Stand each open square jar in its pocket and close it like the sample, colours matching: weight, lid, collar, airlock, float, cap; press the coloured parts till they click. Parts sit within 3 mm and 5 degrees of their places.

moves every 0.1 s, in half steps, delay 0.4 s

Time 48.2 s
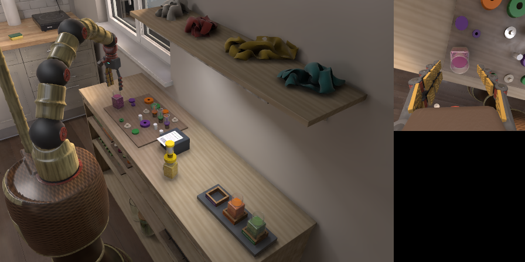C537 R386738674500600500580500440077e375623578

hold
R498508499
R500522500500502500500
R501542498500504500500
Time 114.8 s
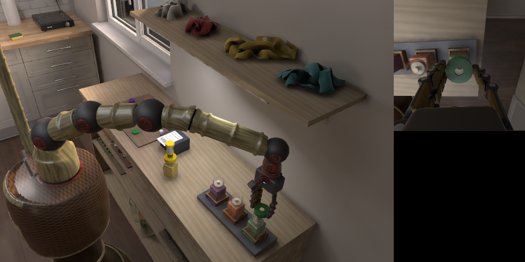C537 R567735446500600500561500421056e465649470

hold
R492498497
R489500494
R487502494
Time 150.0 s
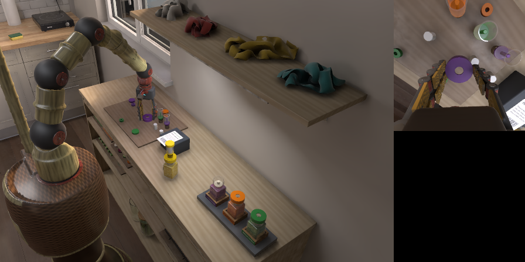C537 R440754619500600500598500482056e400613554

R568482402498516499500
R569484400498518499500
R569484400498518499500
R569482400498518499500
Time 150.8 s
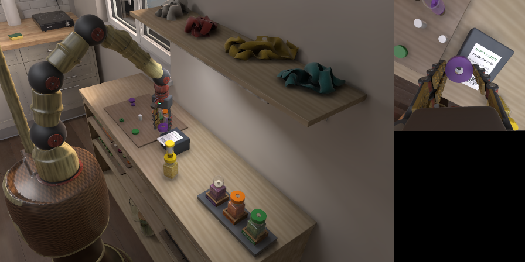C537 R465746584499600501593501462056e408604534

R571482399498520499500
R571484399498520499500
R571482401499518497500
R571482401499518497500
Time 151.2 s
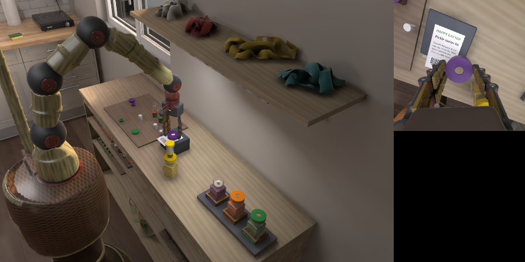C537 R479743564500600501587501450056e412603524

R568484402498518499500
R568484402498518499500
R570484403498518499500
R568482402498516499500
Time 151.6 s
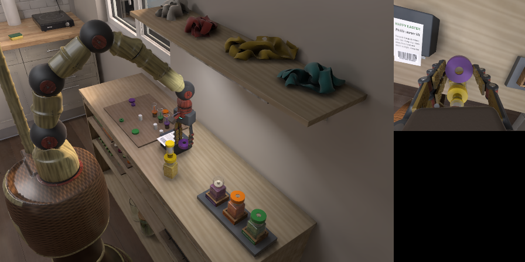C537 R494740545500600501579501439056e418603515

R568484402499516497500
R567482404499514497500
R561486411498512499500
R555488421498510499500
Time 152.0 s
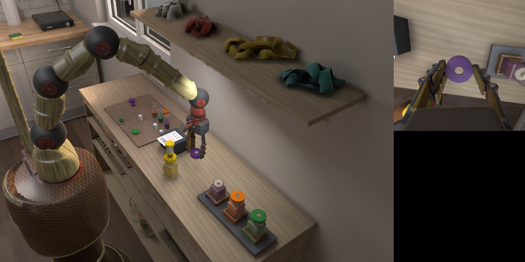C537 R508737525499600501571501429056e425605507

R547492433499508497500
R540494442499506497500
R530496453
R525498464
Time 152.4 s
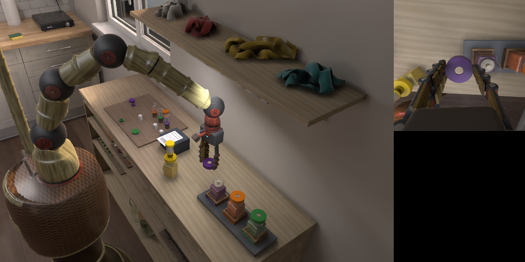C537 R521735506499600501564501423056e432608499

R514502475
R507504485
hold
R498498499
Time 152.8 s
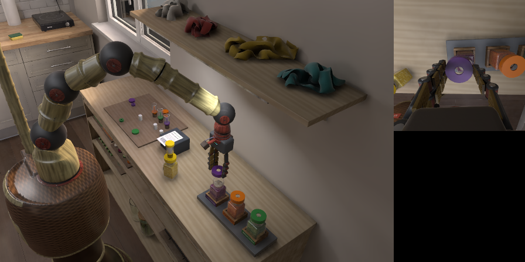C537 R530734495500600501561501421056e438612494

hold
hold
hold
hold
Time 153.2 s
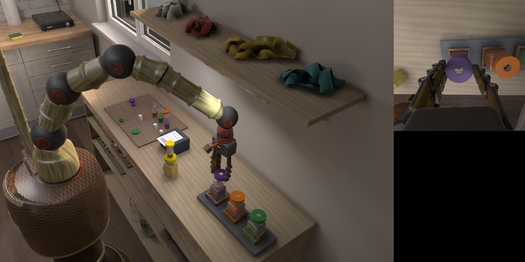C537 R532736492500600500561500421056e440614492

R495496503
hold
R495496503
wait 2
R494498498
R491500497
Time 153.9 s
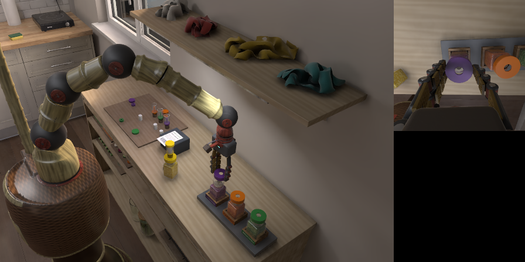C537 R531736492500600500561500421056e440614492

R489502494
R489502494
R491504495
R491506495
R494506498
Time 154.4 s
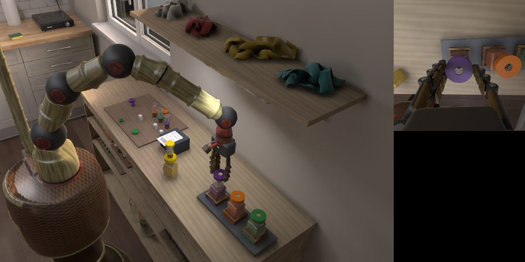C537 R531736492500600500561500421056e439614492

R496506499
R497506501
R496508501
hold
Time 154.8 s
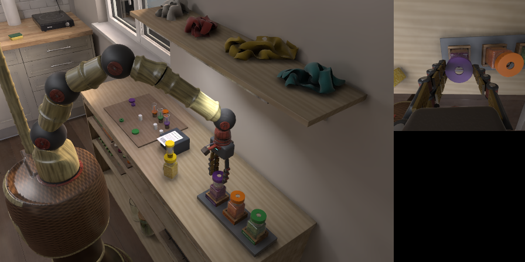C537 R529738491500600500561500421056e439614492

hold
R496492501
R497480501
R501472503
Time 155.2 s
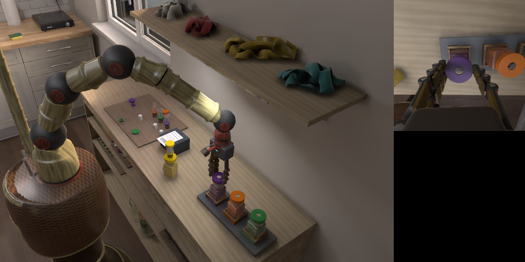C537 R530739491500600500561500421056e440614492

R503472505
R504482508
R506490508
R504494506
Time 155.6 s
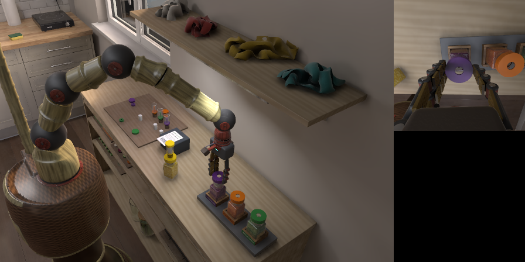C537 R530737491500600500561500421056e439614492

hold
R497498501
R496502501
hold
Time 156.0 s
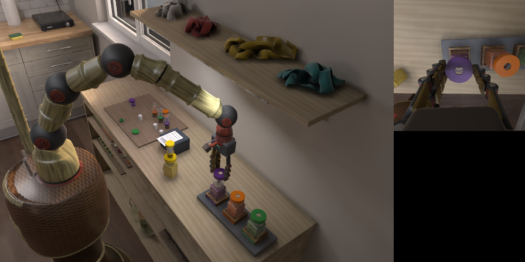C537 R531735492500600500561500421056e439613492

R497500501
hold
hold
hold
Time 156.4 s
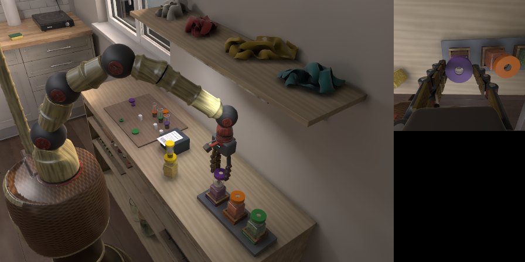C537 R531735492500600500561500421056e439614493

R492498497
R491500495
R490502492
R490502492
R489504494
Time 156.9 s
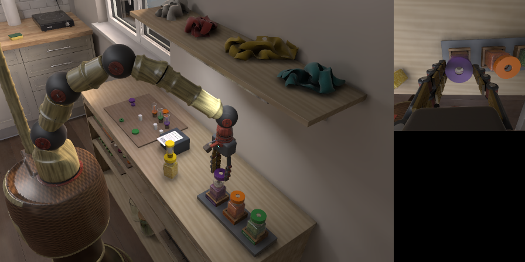C537 R531736492500600500561500421056e440614493

R491504495
R492506497
R496506499
R496508499
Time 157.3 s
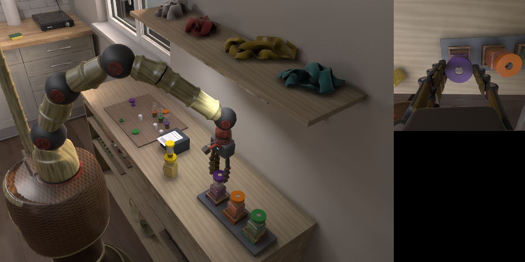C537 R530737491500600500561500421056e439613492

R498506499
hold
R497498501
hold
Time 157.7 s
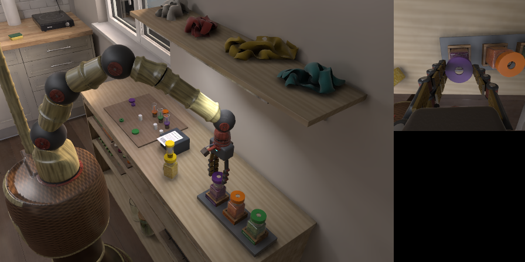C537 R529739490500600500561500421056e439614492

hold
R496500499
R496504499
R496508501
R497508501
R496508501
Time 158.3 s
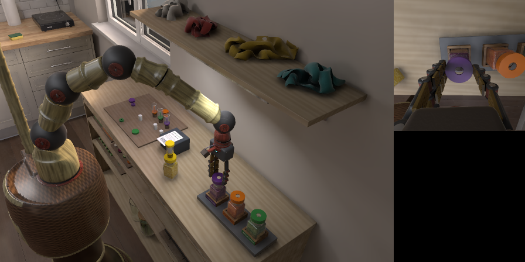C537 R529740490500600500561500421056e440614492

R496506501
R494510500
R494514500
R494516500
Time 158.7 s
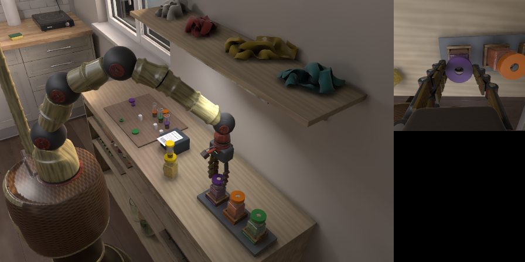C537 R529742490500600500561500421056e440615492

hold
hold
R494520500
R494522500
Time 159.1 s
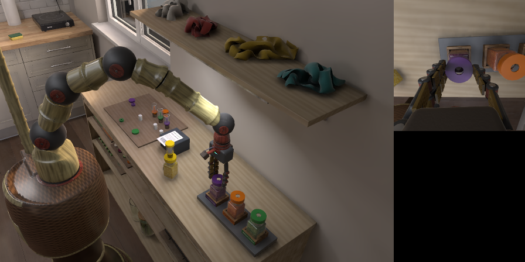C537 R529742490501600500561500421056e441616492

hold
hold
R494512500
R496504501
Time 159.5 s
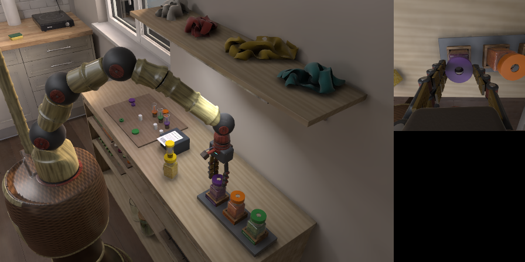C537 R529742490501600500561500421056e441616492

R496500501
R496496501500502500514
hold
R494496498500500500500
hold
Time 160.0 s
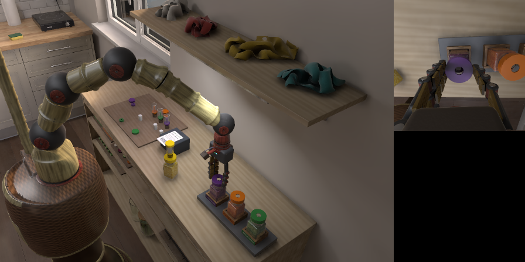C537 R529742490500600500561500421056e441616492

hold
R497494501
hold
hold
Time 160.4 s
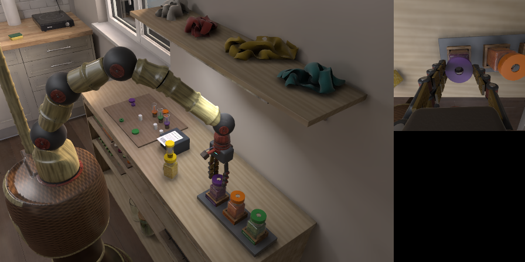C537 R529742490500600500561500420056e441616492

R496494501
R496482499
R496470501500500500472
R493468508
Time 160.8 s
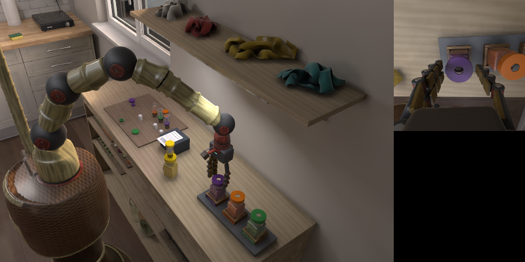C537 R529742490500600500561500421070e440615492

R485476520
R474484540
R462488559
R448496580
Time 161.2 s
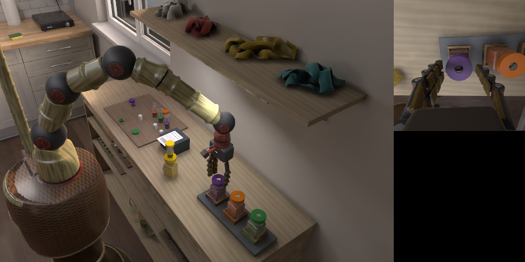C537 R529740490500600500561500421070e439614492

R440498594
R433504600
R433504602
R433506602
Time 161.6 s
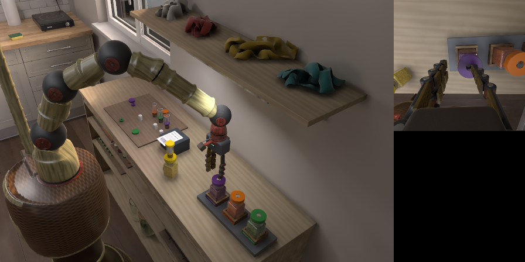C537 R525737497500600500561500421047e435611495

R435506603
R435506603
R435508603
R435506603
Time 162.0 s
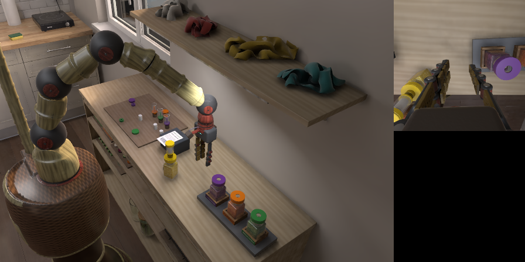C537 R513738517500600500561500421042e428606503

R433506602
R429506599
R428508596
R424508595
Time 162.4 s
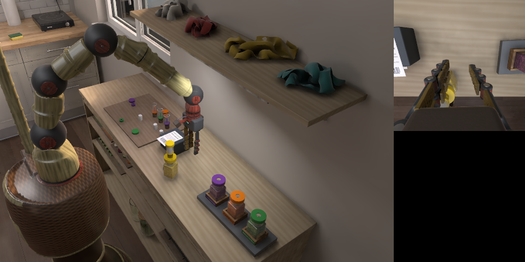C537 R500740538501600500561499421042e421604512

R423508593
R420506589
R419506587
R417506586
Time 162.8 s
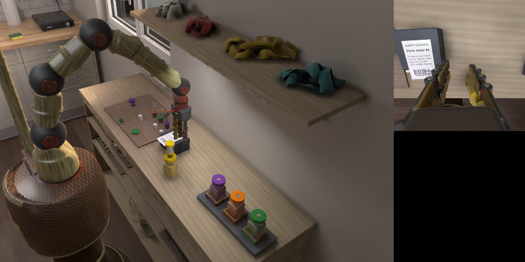C537 R486742558501600500561499421042e415603521

R414506583
R411506578501500503500
R410508576
R407508572
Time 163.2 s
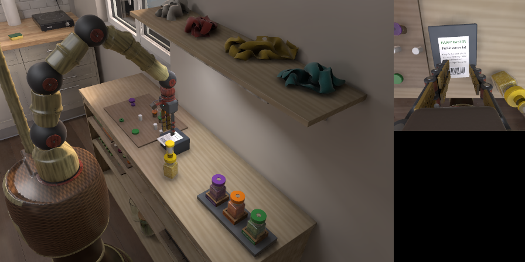C537 R470744577501600500561499421042e409603529

R405508572
R405506572
R405506572
R407506572
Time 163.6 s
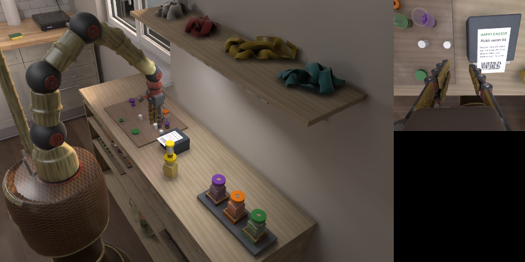C537 R453746594501600499561499421042e402603536

R407508572
R407510570
R408514569
R416518563
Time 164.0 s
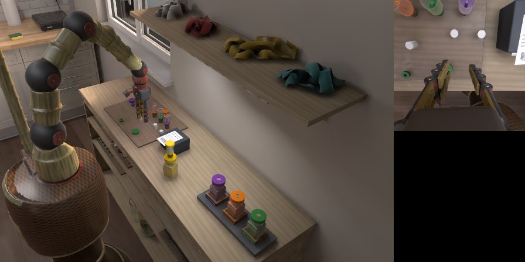C537 R433748609501600499561499421042e394604544

R427522556
R441526546
R452530537
R467532525
